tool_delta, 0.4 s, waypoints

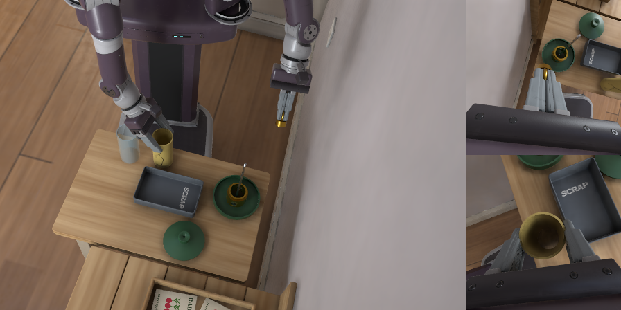R -70 1214 738, 53 81 -23, -40 0 -92, 58. L 240 1035 724, -6 85 -52, -99 1 13, 5. Base. Camera 1338, 9 86 50, 99 -11 0

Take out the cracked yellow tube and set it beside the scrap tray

R497500505500500500528 L500500500500500500495 B500500500
